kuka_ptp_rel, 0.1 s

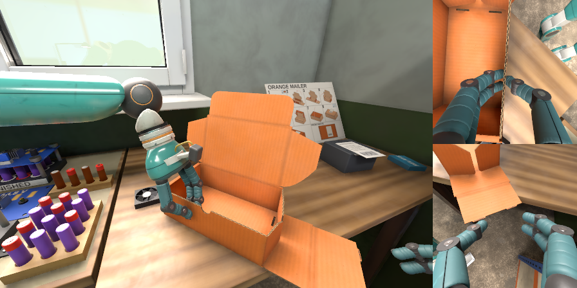R joints 5 65 -26 123 46 -30 86, 387 -238 33, 55 48 -69, 72 -69 9, 59, tips 0 -39 145, 12 38 146, -12 37 147. L joints 62 49 -56 95 85 -74 31, 445 112 56, -13 -36 -92, -94 33 0, 0, tips 0 7 145, 12 -7 146, -12 -7 146. Torso joints 457. Base. Head 9 24. Camera 198 15 317, 90 15 -40, 16 -99 0

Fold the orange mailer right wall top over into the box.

R: PTP_REL {A1 -0.25, A2 -0.19, A3 0.18, A4 0.09, A5 -0.27, A6 -0.12, A7 0.24}
R: GRIP(60.0)
L: PTP_REL {A1 -0.70, A2 0.76, A3 1.68, A4 -1.03, A5 3.16, A6 -0.10, A7 -2.55}
